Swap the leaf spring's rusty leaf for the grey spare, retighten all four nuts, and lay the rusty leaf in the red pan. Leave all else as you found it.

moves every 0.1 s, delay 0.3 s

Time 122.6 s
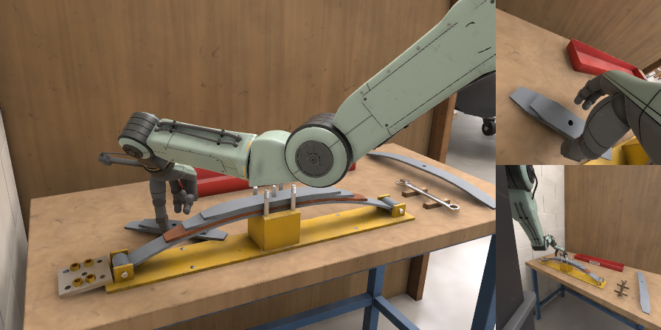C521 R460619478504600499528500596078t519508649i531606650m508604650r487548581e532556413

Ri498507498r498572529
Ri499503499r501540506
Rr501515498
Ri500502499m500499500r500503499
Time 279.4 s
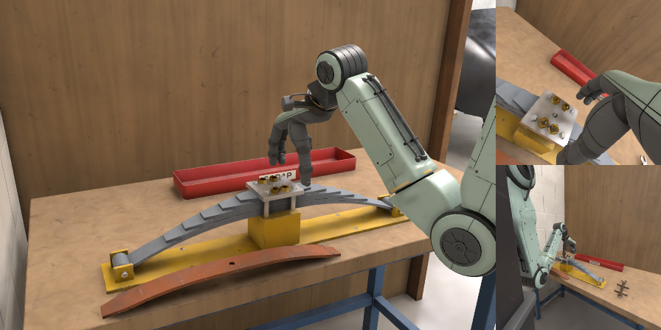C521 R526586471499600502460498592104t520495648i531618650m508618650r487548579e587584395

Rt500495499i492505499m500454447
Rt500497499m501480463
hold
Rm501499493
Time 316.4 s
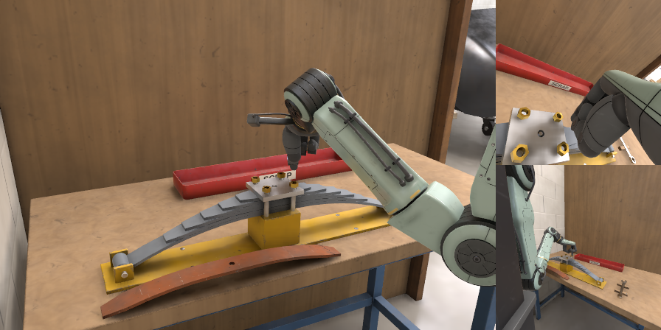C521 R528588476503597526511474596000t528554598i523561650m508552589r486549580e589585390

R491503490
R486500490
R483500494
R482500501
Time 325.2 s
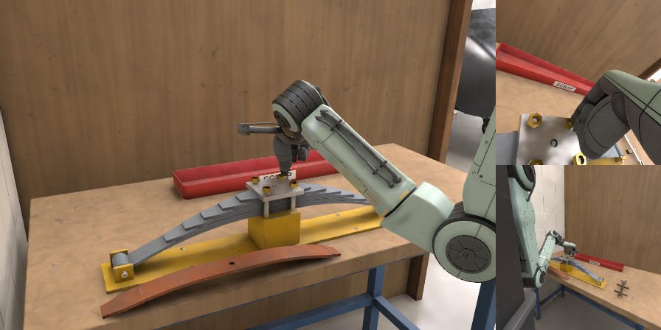C521 R526592480502597525511474596000t527553596i523562650m508552589r486549580e587585391

R491500490i501495499
R487500492i501494498
R483500498i501497499
R479500505i501496499
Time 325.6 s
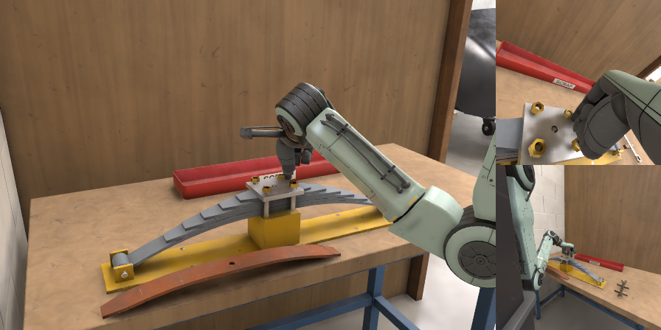C521 R525592475503597526511474596000t527553596i522562650m508552589r486549580e588585390

R487501512
R498500515i500499500
R506500513
R508500510i499502500
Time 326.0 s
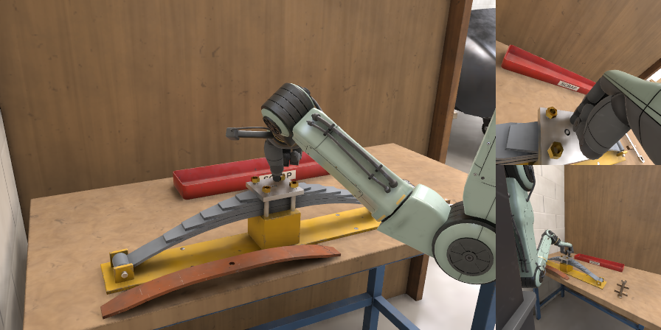C521 R518592476503597526511474596000t527553596i524556648m508552589r486549580e583584393

R511500507
R514500504
R517501499i499503501
R516501494
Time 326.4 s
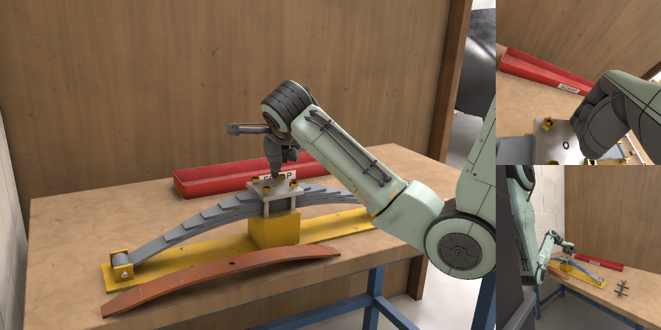C521 R519592481502597526511474596000t527552597i523556648m508552589r486549580e583584394

R512500490i500501500
R509500488i500499500
R506501490i500499500
R504500494
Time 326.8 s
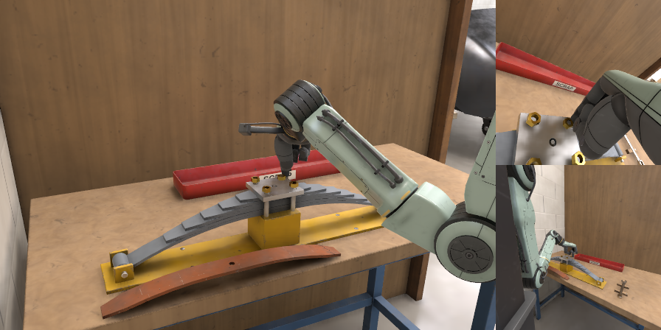C521 R526592479502597525511474596000t527553596i523559650m508552589r486549580e587585391

R503500498i500499500
hold
hold
hold
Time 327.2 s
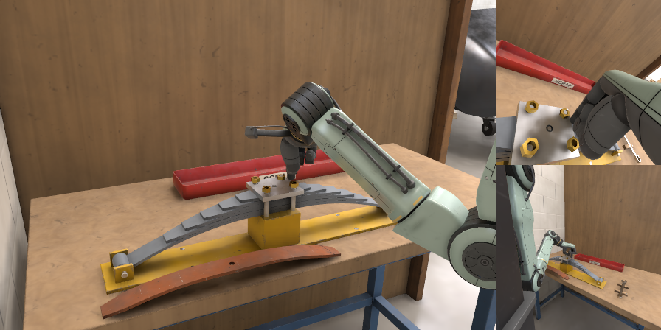C521 R528592476502597526511474596000t527553596i523558649m508552589r486549580e590585389

R496500494
R492500489
R487500490i500498499
R481499494i501497499
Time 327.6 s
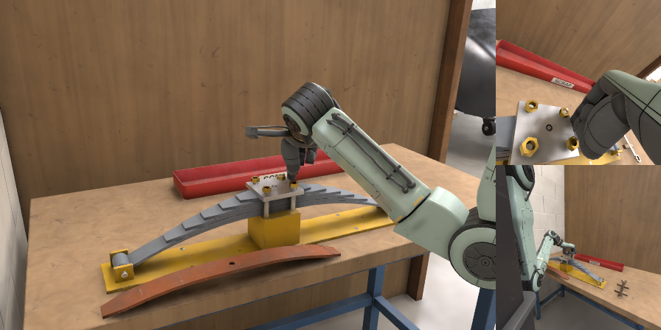C521 R527592475503597526511474596000t527553596i523559649m508552589r486549580e590585389

R479500500i501496499
R482501507
R490500514i500501500
R499500517i500499500
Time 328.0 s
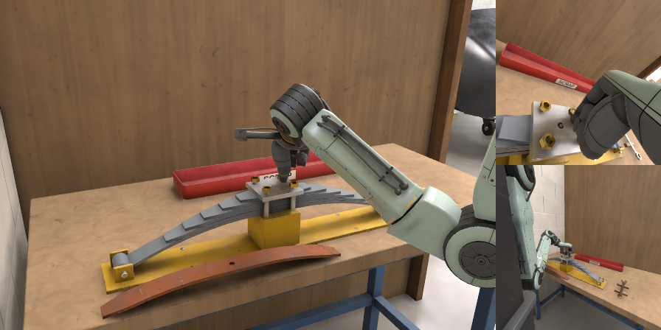C521 R520592473503597526511474596000t527553596i523559649m508552589r486549580e586585391

R506500515
R509500510
R512500506
R515500503i499505502
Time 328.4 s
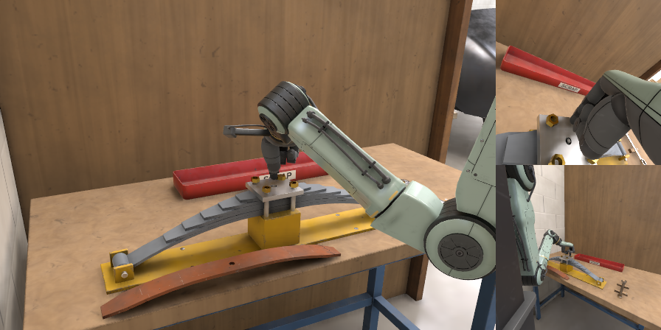C521 R518592479503597525511475596000t527553596i524554648m508552589r486549580e582584394

R517501499i499505502
R516501495i499500500
R511500491
R507500488i500497499
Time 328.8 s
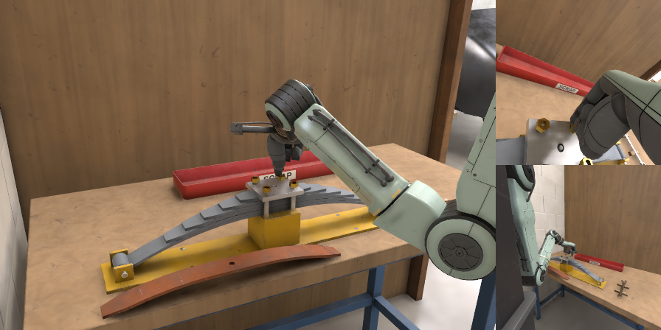C521 R523592481503597525511475596000t527553596i523561650m508552589r486549580e585584393

R502500485i500498499
R497500484
R491500488
R484500493i500499500
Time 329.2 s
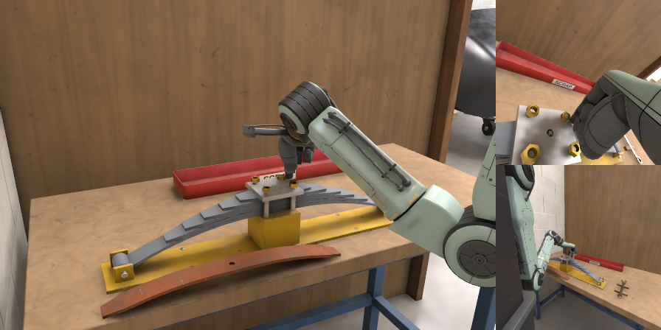C521 R526592476502597526511474596000t527553596i523558649m508552589r486549580e589585390

R481500501i500500501
R483500508i500499500
R490500514
R498500517
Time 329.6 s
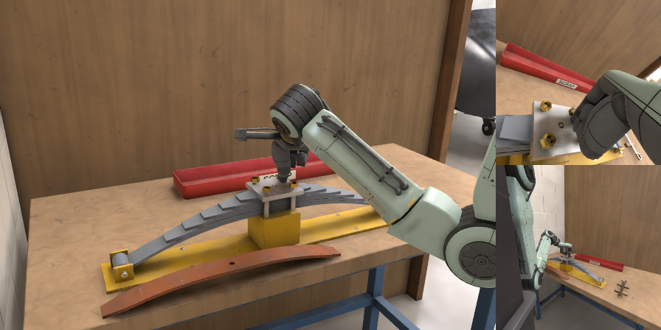C521 R521592473503597526511474596000t527553596i523558649m508552589r486549580e586585391

R506500514
R510500510i500501500
R513500507
R515500503i499504501
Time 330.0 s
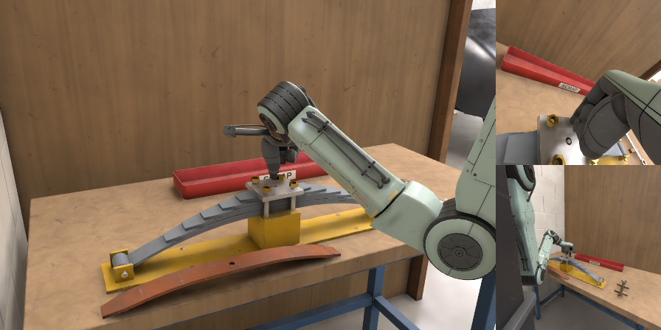C521 R518592479502597525511475596000t527553596i524555648m508552589r486549580e582584394

R516501498i499503501
R514501494i499502501
R511501490
R508501488i500498499
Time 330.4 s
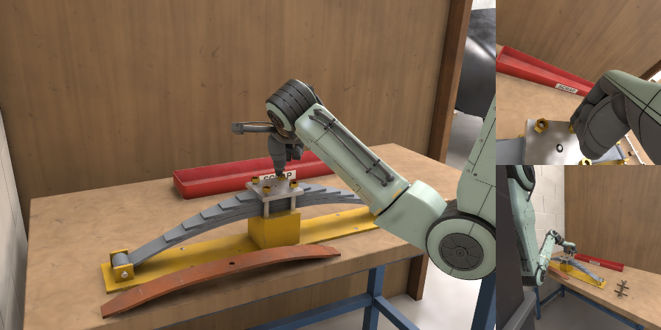C521 R523592481502597526511474596000t527553596i523560650m508552589r486549580e585584393

R506500491
R505500495i500498499
R504500498i500499500
hold
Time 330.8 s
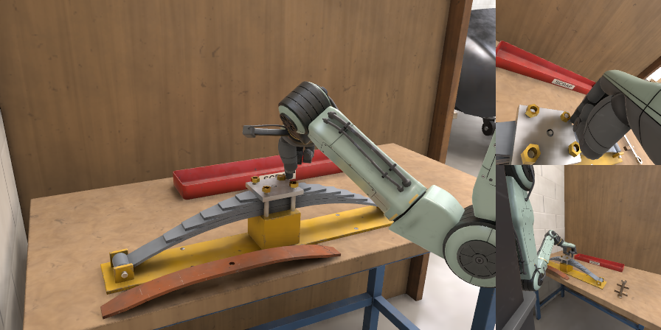C521 R527592477502597526511474596000t527553596i523559649m508552589r486549580e589585390

hold
hold
R496500494
R492500489
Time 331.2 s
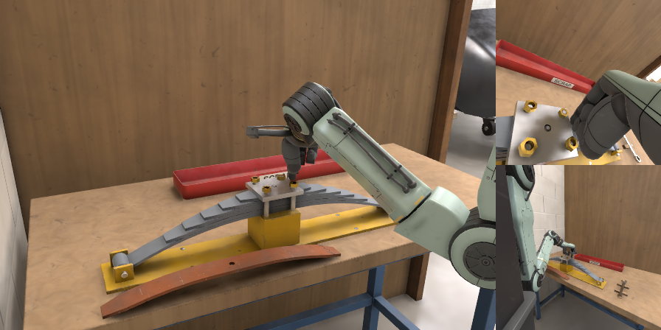C521 R528592476503597526511474596000t527553596i523558649m508552589r486549580e590585389

R487500490
R482500494
R481500501
R484500508
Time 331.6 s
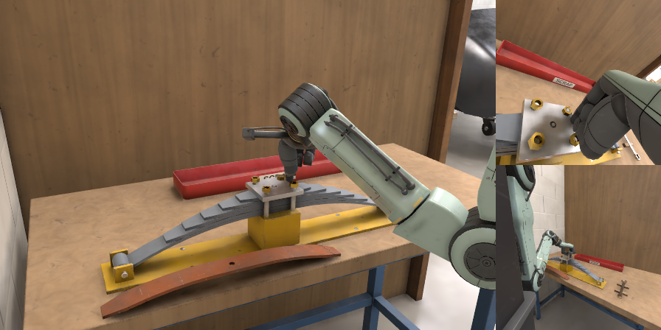C521 R525592473503597526511474596000t527553596i523558649m508552589r486549580e589585389

R490500514
R498500516
R506500514
R510500510
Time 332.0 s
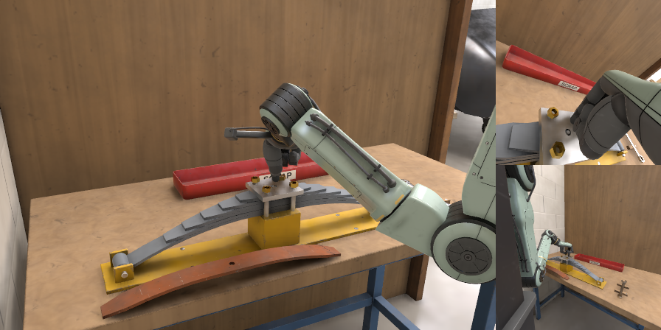C521 R518592476503597525511474596000t527553596i523558649m508552589r486549580e583584393

R512500507
R514501503
R516502499i500502501
R515502494
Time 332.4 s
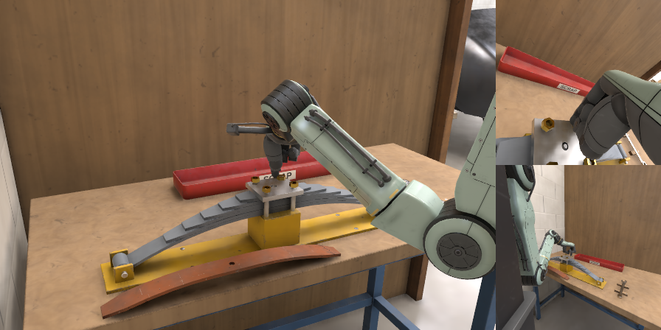C521 R520592481502597526511474596000t527553596i523556649m508552589r486549580e583584394

R511501490
R507501488i500497499
R501500484
R494500482i500499500
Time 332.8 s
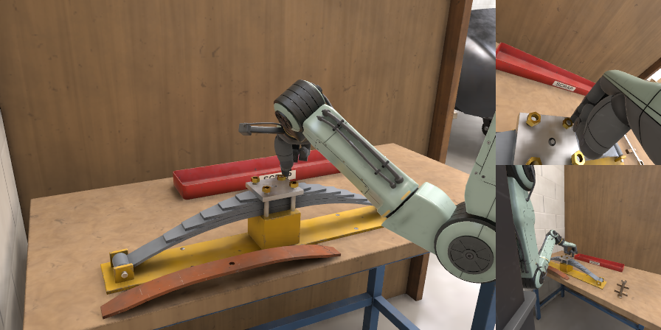C521 R526592479502597525511474596000t527553596i523559650m508552589r486549580e587585391

R486500488
R479500498
R480500509
R485500517
